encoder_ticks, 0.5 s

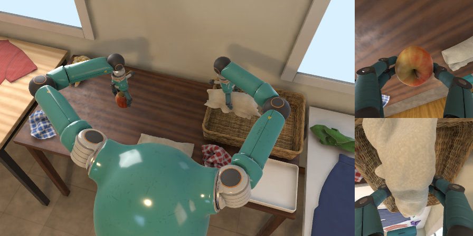R joints 101 43 -82 78 80 -92 55, 583 -174 952, 15 -30 -94, 99 3 15, 63, tips 0 -50 145, 12 29 147, -12 31 147. L joints 77 80 -64 108 -88 84 -77, 449 321 926, 0 0 -100, -53 -85 0, 66, tips 0 43 145, 12 -40 147, -12 -39 146. Torso joints 466. Base. Camera -362 -167 2050, 56 15 -81, 28 -96 2
3195,2541,1111,2931,2957,996,2674,63,0,-50,145,12,29,147,-12,31,147,2921,2961,1315,3271,1046,3006,1169,66,0,43,145,12,-40,147,-12,-39,146,466,0,0,2048

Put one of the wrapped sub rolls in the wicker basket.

3151,2627,1107,2867,2907,1088,2545,48,0,-40,145,12,22,145,-12,23,145,2920,2960,1314,3270,1045,3006,1169,51,0,34,144,12,-34,146,-12,-30,145,467,0,0,2048
